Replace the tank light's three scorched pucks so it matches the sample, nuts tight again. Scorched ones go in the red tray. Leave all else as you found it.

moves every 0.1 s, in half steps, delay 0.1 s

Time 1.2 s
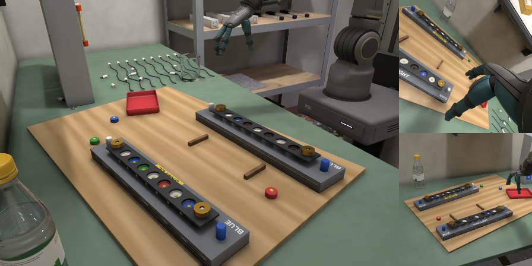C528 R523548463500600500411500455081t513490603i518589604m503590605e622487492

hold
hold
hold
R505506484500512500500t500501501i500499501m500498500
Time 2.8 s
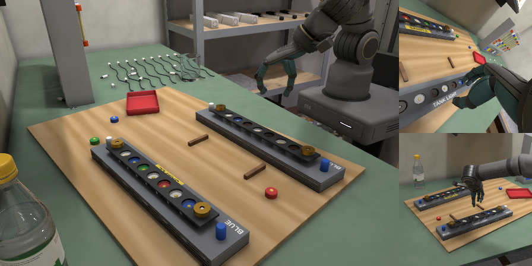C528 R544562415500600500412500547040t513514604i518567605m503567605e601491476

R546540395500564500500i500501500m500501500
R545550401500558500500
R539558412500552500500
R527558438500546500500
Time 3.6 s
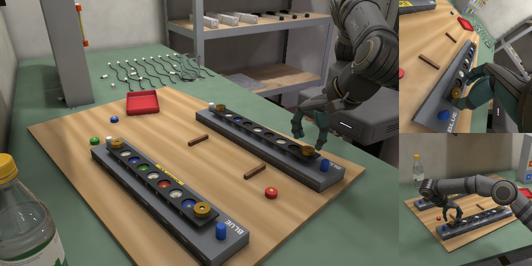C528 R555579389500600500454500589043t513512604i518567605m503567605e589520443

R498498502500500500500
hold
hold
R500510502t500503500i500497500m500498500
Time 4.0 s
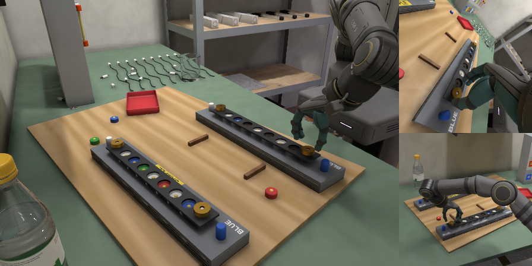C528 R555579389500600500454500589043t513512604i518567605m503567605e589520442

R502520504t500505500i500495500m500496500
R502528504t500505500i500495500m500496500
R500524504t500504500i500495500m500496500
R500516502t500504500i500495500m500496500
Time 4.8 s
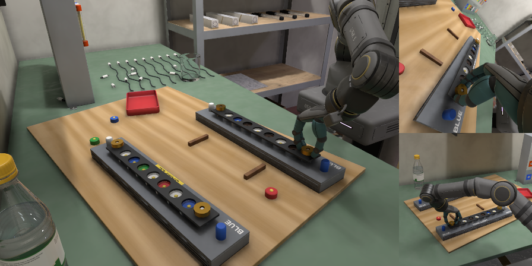C528 R556584389500600500454500589026t513520604i518557605m504559605e588521442

Ri500500499m500496500
R498500502498496500500i500501500m500496501
R500500502498490500500m500498500
R500498500500482500500t500508499i500494499m500499499
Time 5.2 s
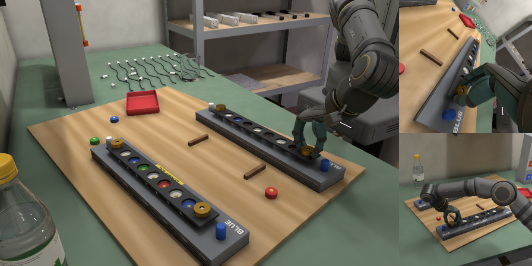C528 R556584390500600500453500588025t513518604i518557605m503555606e588521442

R500498500500470500500t501514497i500490497m500497498
R498498500500446500500t500510498i500492498m500498499
R498498500500420500500t500511498i499492498m500496499e501444548
R498498500500400500500t501513497i499491498
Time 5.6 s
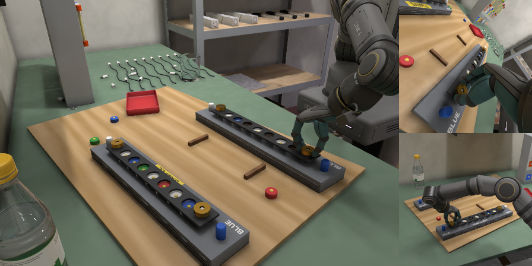C528 R556584389500600500433500575022t513521604i518555605m503555605e589517445

R498498500500388500500t501515496i499489497m500495498
R500498500500382500500t502517495i500488496m501494498
R500498502500380500500t502520494i500487496
R500500502500380498500t502521493i499487495m501494497
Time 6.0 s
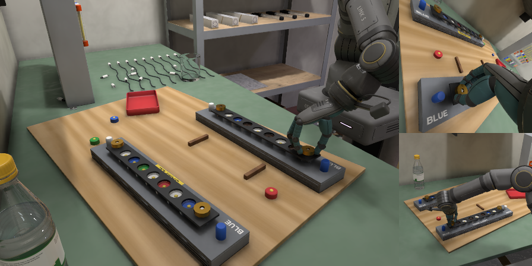C528 R556584389500600500401500514021t513521604i518554605m503554605e590504457

R500500502500382498500e504462576
R502500502500384498500
R502500502500390498500
R500500502500400498500
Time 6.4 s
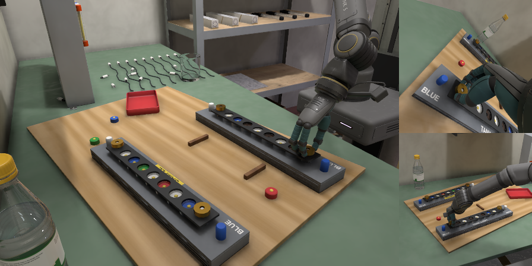C528 R556584389500600501418501443021t514522604i518555605m504555605e592497470

R500500502500410498500t501518494i499485495e433524558
R498500502498416498500
R498500502498420498500
R498500502498418498500
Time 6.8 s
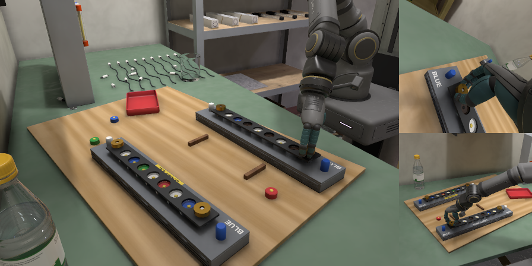C528 R557584389500600501462501408021t514522604i517555605m504556605e582499481

R498500500500414498500
R498498502500402496500
R498498502500392496500
R498498502500382498500e444632465
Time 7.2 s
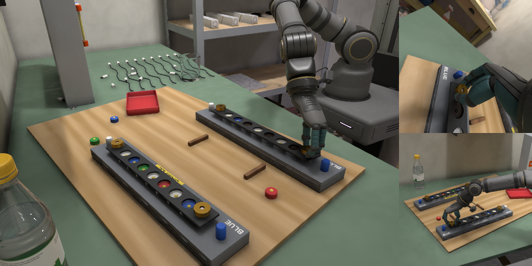C528 R557584389499600501517501401021t514522604i517555605m504555604e563518490

R498500502500380498500
R498500502500378498500
R498500502500378498500
R498498502500378500500t499519494i500485495m500493498
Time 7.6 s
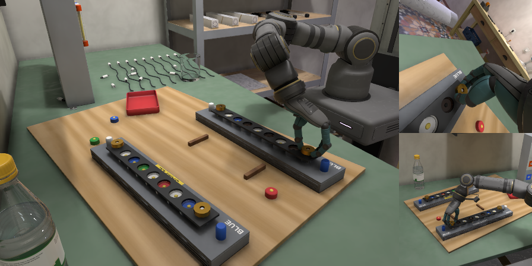C528 R556584390500600500580500439021t514522604i517555605m504555604e556538481

R500498502502386500500
R500498502502422500500
R502498502502462500500
hold
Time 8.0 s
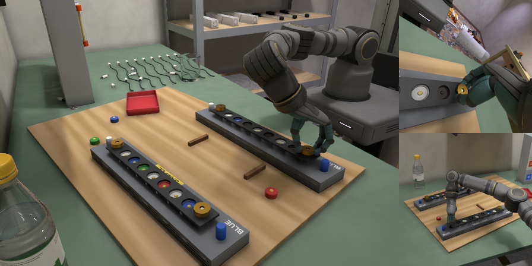C528 R556584390500600500600500496021t513522604i517554605m503555605e562543459

Rt500516495i500488496m500495498
Rt501513496i500491497m500496499
Rt501510497i500493498m500497499
R498498500500504500500t500504500i499498500m500499500
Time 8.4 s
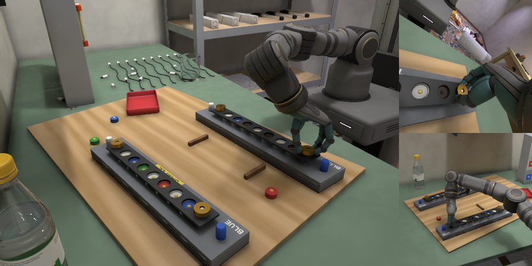C528 R556584390500600500600500498021t512521604i518554605m503555605e563543458

R496498498500510500500t500501500i499501500m500501500
R496498498500518500500t500499500i499501500m500502500
R496500500500530500500i500501500m500502500e482502535
R498500500500554500500t500498500i500502500m500502500
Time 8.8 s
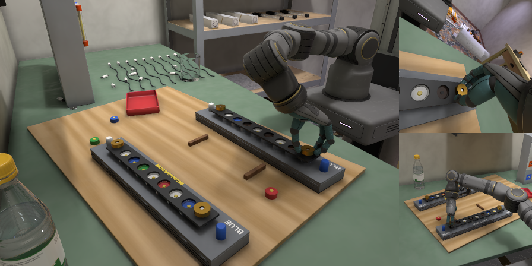C528 R556584390500600500600500491025t512519604i517556606m503557605e563542459

R498500500500580500500t500496500i500505500m500504500
R500498500500602500500t500497500i500505499m500504500e466480612
R500498500498614500500i500504499
R502498500498618500500t501500500i500502500
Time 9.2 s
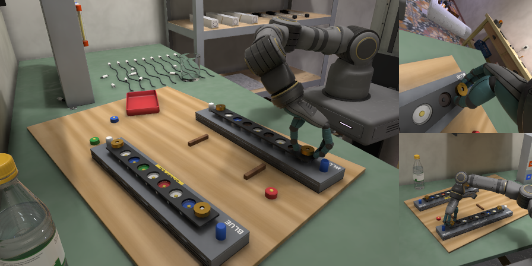C528 R556584389499600501583501444032t512516604i517561605m503561605e557541473

R500500502498618500500e513422589
R500500502498614500500
R500500500498606500500i500499500
R500498500498596498500e566382500
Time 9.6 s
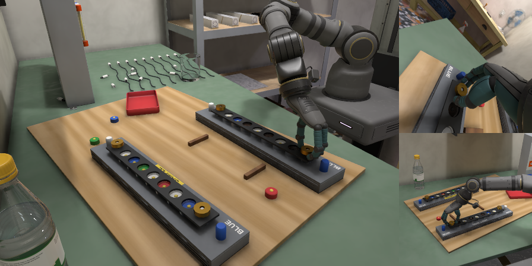C528 R556584389499600501524501403033t513516604i517563605m503561605e558528489

R500500498498586498500
R500498500498576498500
R498498500500570500500
R498496500500566500500
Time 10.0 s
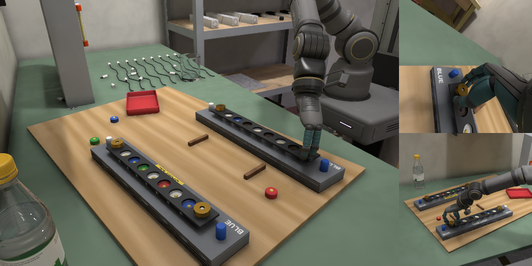C528 R556584389500600501472501404033t513516604i517562605m503561605e572507486

R498496498500566500500
R498496498498568500500e567470452
R498496500498572500500
R498498500498580500500
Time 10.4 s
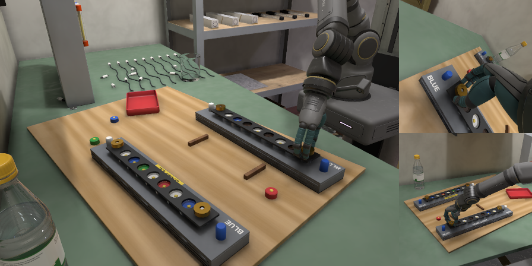C528 R556584389501600500436501424033t513516604i517562605m503561605e587497477

R496498500500592500500
R496498500500604502500
R498500502500614500500
R498500502500618500500
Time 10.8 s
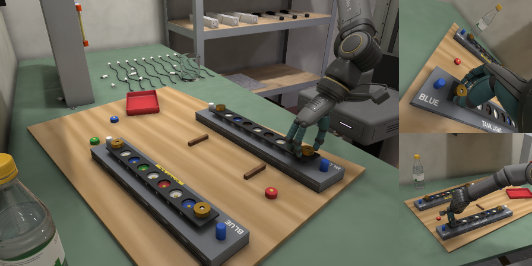C528 R555584389500600500404500472033t513516604i517562605m503561605e592497468

R498500502500620500500e482558421
R498500502502620500500
R500502504502620500500
R500502504502620500500
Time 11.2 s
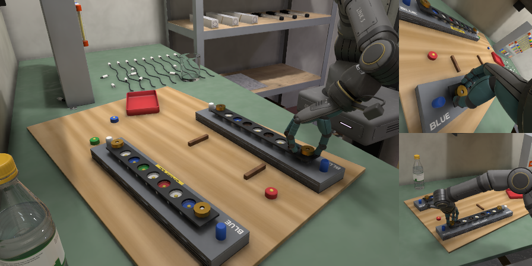C528 R555584389500600499411501545033t513516604i517562605m503561605e590507454

R500500504500612500500
R500500504500578500500
R500498502500538500500
hold
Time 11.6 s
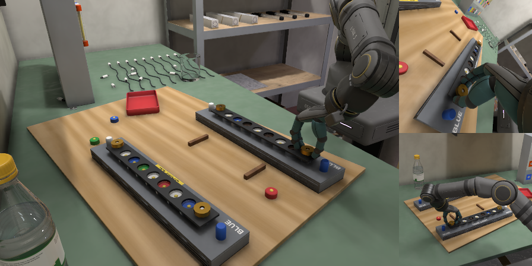C528 R555584389500600500453500588033t513516604i517562605m503561605e589520443

R498498502
hold
Rt500502500i500497500m500497500
R498498502500496500500t500505500i500495500m500495500
R500500504500490500500
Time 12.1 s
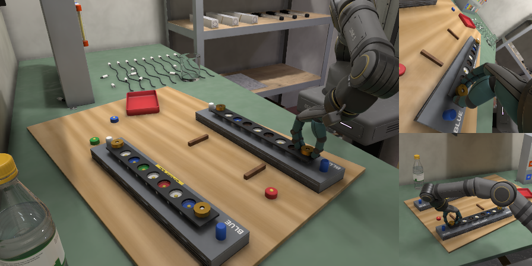C528 R555584389500600500454500589031t513517604i517560605m503560605e589521442

R500500504500482500500t500504500i500495500m500495500
R500498502500470500500t500499500i500495500m500495500
R498498502500446500500i500495500m500495500e500460532
R498498500500420500500t499502500i500499500m501500500
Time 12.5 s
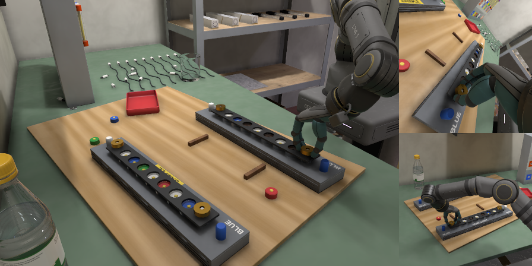C528 R555584389500600500443500582024t514519605i517555606m503555606e589519443

R500498500500398500500t500508499i500497499m501499499
R502498498500386500500t500514497i500495498m501498498
R500498500500382500500t500514497i500493498
R500498502500380498500i500492498m500495499e509440582
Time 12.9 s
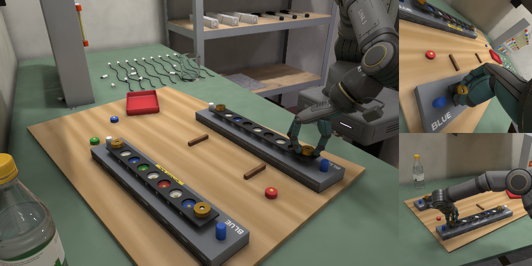C528 R555584389500600500405500532022t514521604i518555605m504555605e590507453

R500498502500382498500m500495499
R500500502500382500500
R500500502500384500500t500513497
R500500504500388498500e480488563
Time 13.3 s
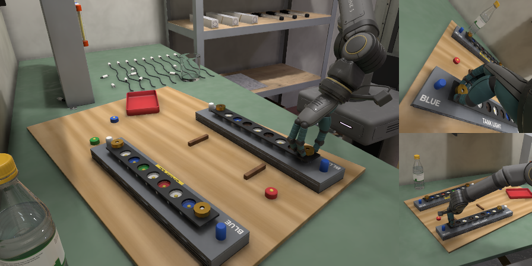C528 R556584389500600501409500459021t514521604i518554605m504555605e592498467

R498500504500398498500
R498502504500410498500
R498502502498418498500
R498502502500420498500e390574568
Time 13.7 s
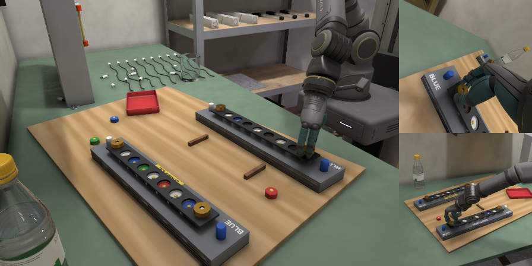C528 R556584389499600501451501413021t514521604i518555606m504555606e587497478

R496500502500418496500
R496500502500414496500
R496498502500404496500
R496500502500392498500
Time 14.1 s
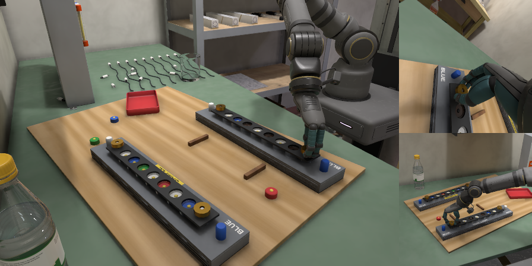C528 R557584389499600501501501400021t514521604i518555606m504555606e567513489

R496500502500384498500
R496500502500380496500
R498500502502378496500e490584400
R498500504502378496500
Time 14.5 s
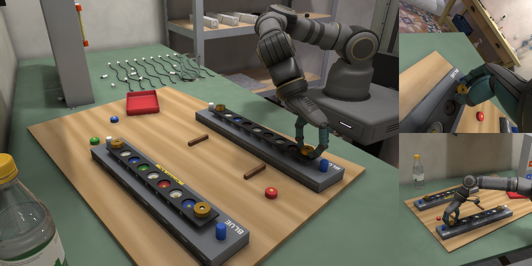C528 R556583389498600500567501425021t514521605i518555606m504555606e557534485

R498500504502380498500
R500500504502386498500
R500500502502422498500
R502500504504460498500
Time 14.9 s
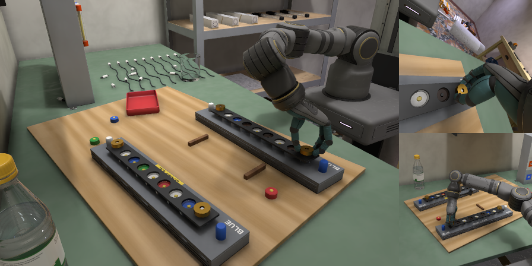C528 R556584389499600499599501489021t514521605i518555606m504555606e560542464

hold
hold
hold
R498498500500504500500t500510497i499495498m500496498
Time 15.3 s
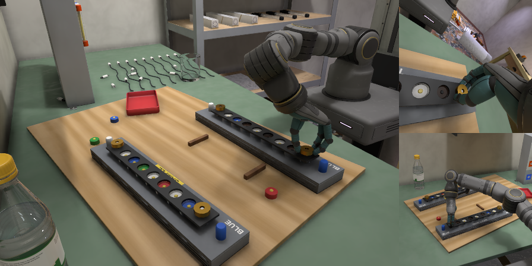C528 R556584390499600500600501499021t514521605i518554605m504555606e564543457

R496498500500508500500t500503499i500498499m500499499
R496500500500518500500t500499500i500501500m500501500
R498500500500534500500i500501500m500501500
R498500500500566500500t500498500i500501500m500502500e464496578
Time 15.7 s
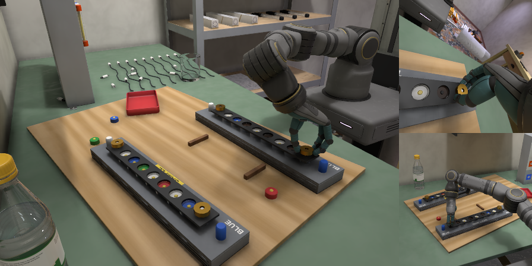C528 R556584389499600500600501492024t514520605i518556605m504556606e563543458

R498500500500598500500t500498500i500502500m500502500
R500498502498622498500t500495500i500506500m500506500
R500498502498630498500t500498500i500506500e481454627
R502498502498632498500t499499500m500503500
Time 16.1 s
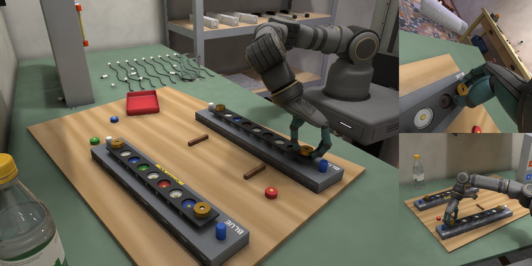C528 R555584389499600501577501436031t514516605i518560606m503560606e557540475

R502500500498630498500i500501500
R500500500498620498500
R500500500498606500500
R498500500498590500500
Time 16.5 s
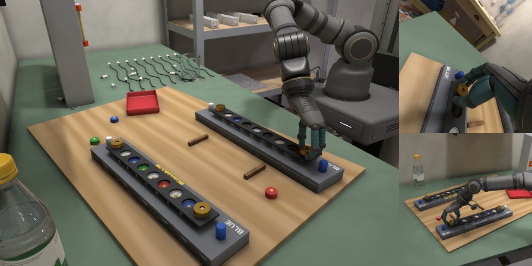C528 R556584389500600501510501400034t513516605i518562606m503562606e561523490

R500500500498578500500e592396457
R498498500498572500500
R498498500500568500500
R498496500500568500500
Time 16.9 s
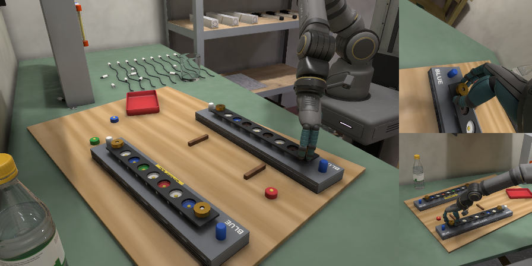C528 R555584389500600501462500408033t513516605i518562606m503562606e577503484

R498496500500570500500
R498494500498576500500e550486455
R498496498498586500500
R496498500498602500500
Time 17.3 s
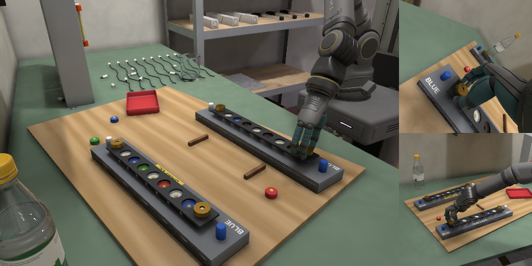C528 R555584389500600501425501434033t513516605i518562606m503562606e590496474

R496498500500618500500
R498500502500628500500
R498500502500630500500
R500502502500630500500
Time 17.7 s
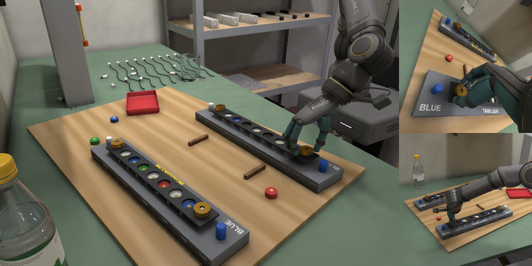C528 R555583389501600499400501500033t513516605i518562606m503562606e592500463

R500502502502630500500e481582413
R500502504502630500500
R500502506502624500500
R500500504502584500500
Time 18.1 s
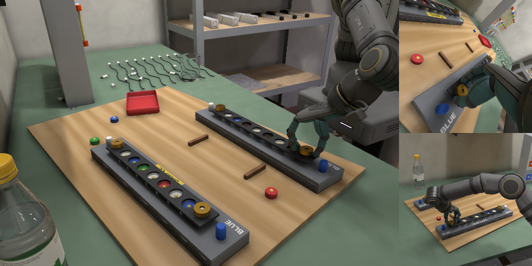C528 R555584389500600499432500573033t513516605i518562606m503562606e589513448

R500498502500540500500
R498498502500510500500
R498498504
hold
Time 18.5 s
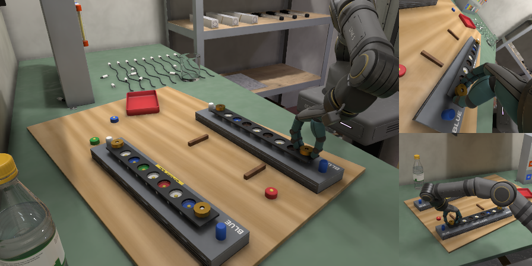C528 R555584389500600500455500589033t513516605i518562606m503562606e589521442

Rt500503500i499496500m500496500
R498498500500496500500t500505500i499494500m500494500
R498500500500490500500t500505500i500494500
R498500500500482500500t499500500i500494500m500494500
R498498502500470500500t500499500i500494500m500494500
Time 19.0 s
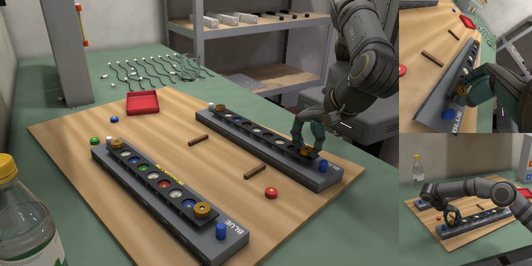C528 R555584389500600500452500588026t513519605i517557606m503557606e589521442

R498498500498444500500i500499500m500494500
R500498500498420500500t500506499i500497499m500499499
R500498500500398500500t501511498i500495498m500499498e506430564
R502498500500388500500t501515496i500492497m500497497
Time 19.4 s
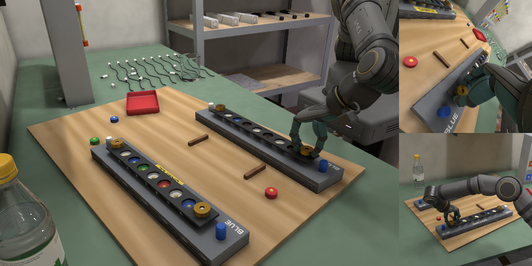C528 R555584389500600500428500570024t513518605i518555606m503554606e590514447

R500498500500382500500t500513497
R500498500500380500500t500513497i499492498m500496499
R500498502500380500500
R500498502500382500500e504460574
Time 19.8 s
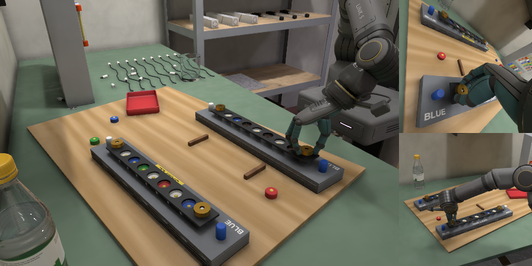C528 R555584389500600500400500504021t513521604i518554605m503554605e591502460

R500498502500384498500
R500500502500390498500
R500500504500400498500
R500500502500410498500i500490497m501495498e433524560
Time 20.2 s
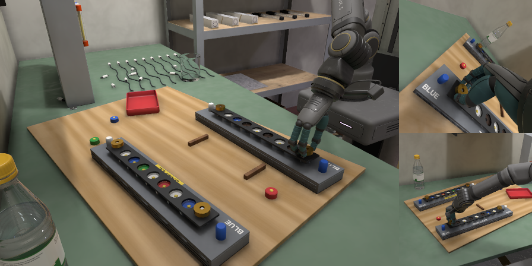C528 R555584389500600501423501436021t513521604i518555606m503554606e591496472

R498500502500418498500
R498500502500420498500
R498500502498418498500
R498498502498414498500
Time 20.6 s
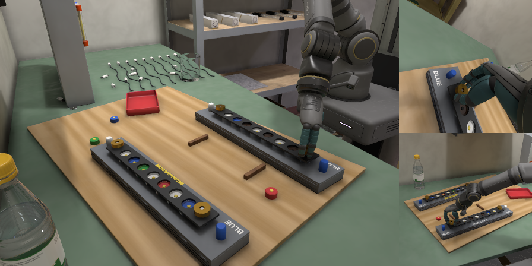C528 R556584389499600501467501405021t513521604i518555606m503555605e578502483

R498498502500402496500e398644534
R498498502500390496500
R496500502500382498500
R498500502500380498500
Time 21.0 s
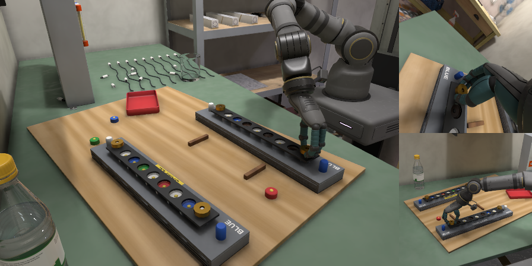C528 R556583389499600501526501403021t513521604i518554606m503554605e560525490

R498500502500380500500
R498498502502380498500
R498498502502378500500
R498498502502386500500
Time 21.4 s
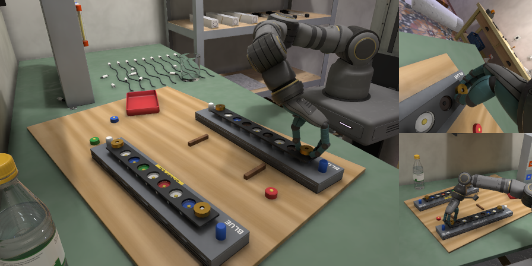C528 R556584389499600500585500447021t513521604i518554606m503554605e557540475

R500498504500420500500
hold
R500498502
hold
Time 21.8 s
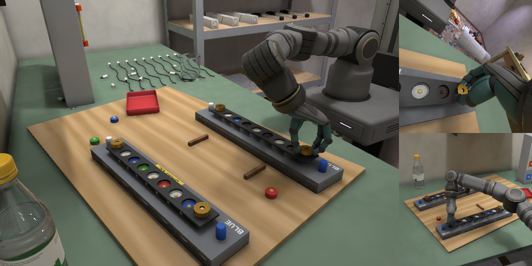C528 R555584389500600499600500498021t513521604i518554605m503554605e564542457

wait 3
R500498502
hold
hold
R498496502500502500500t500509498i499494498m500496499
R498496502500506500500t500503500i500498500m500499500
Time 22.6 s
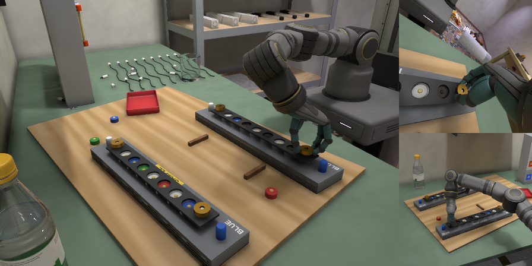C528 R555584389500600500600500498021t513521604i518554605m503554605e564542457

R498498502500518500500t500499500i500501500m500501500e485506519
R498498502500534500500t500499500i500501500m500501500
R498498500500566500500t500498500i500502500m500502500
R498498500500598500500t500498500i500502500m500502500
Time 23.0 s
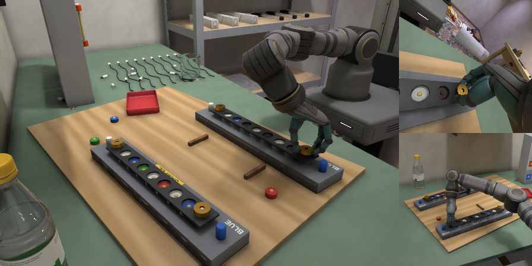C528 R555583389500600500599500488024t512519605i518556606m503556606e562543460

R500498500500622500500t500496500i500506500m500506500
R500500502498630500500t500498500i499506499m500505499e483448627
R502500500498632500500i499504500
R500500500498628498500i499501500
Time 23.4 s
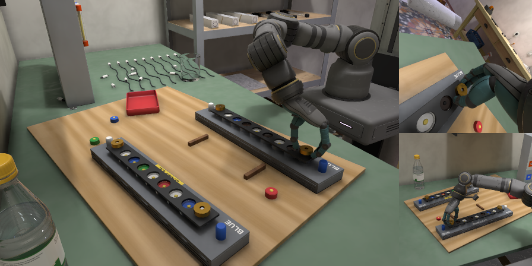C528 R555583389499600501570502429032t512516605i518561606m503561606e556537480

R500500500498620498500e552380541
R498500502498606500500
R500500500498590500500
R500498500498578500500
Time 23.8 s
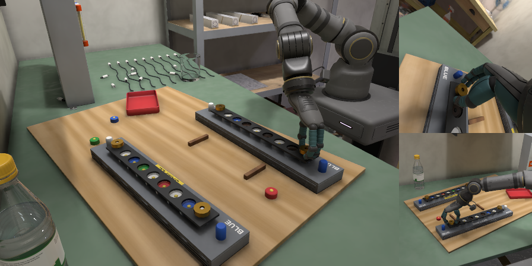C528 R555584389500600501502501400034t512516605i517562606m503562605e564517490

R498498500498572500500
R498498500498570500500
R498496500500568500500e581452445
R498496500500570500500
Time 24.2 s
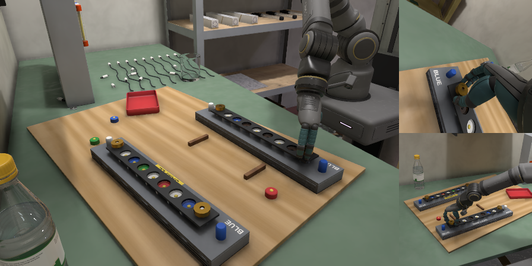C528 R555584389500600501457501410034t512516605i517562606m503562605e582500481

R496496500500576500500
R496496498498586500500
R496496500498602500500
R498498500500616500500e500528436
